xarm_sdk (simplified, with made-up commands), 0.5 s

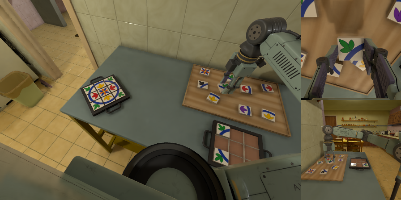R 710 -159 66, 1 0 -100, -92 -38 -1, 47. Base. Head 20 55. Camera 224 25 512, 54 20 -82, 35 -94 0
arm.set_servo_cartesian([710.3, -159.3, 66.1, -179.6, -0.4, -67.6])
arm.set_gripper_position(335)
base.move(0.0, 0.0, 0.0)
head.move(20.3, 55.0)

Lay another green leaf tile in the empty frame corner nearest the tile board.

arm.set_servo_cartesian([583.4, -235.7, 69.1, -180.0, -0.2, -82.0])
arm.set_gripper_position(265)
